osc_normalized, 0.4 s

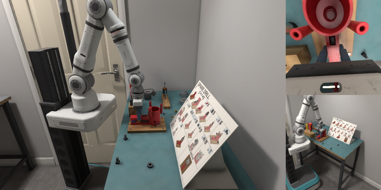R 381 19 64, 0 0 -100, 25 -97 0, 33. Camera 667 -790 564, -28 88 -39, 96 28 -5

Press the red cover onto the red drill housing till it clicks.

[0.003, 0.000, -0.067, 0.000, 0.000, 0.000, 0.64]
